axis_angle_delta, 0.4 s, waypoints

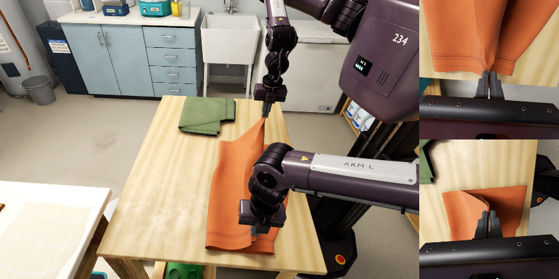R 333 -177 985, 1 0 -100, -97 25 -1, 2. L 496 227 889, 0 0 -100, -97 25 0, 3. Base. Camera 681 488 1505, -14 -72 -68, -98 18 1

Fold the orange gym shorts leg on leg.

right position: -3.4 1.0 -3.2; rotation: 0.54 0.80 0.25 0.2; gripper: 0.0
left position: -1.3 0.4 -1.2; rotation: 0.92 0.33 0.19 0.1; gripper: 0.5
base: 0.0 0.0 0.0
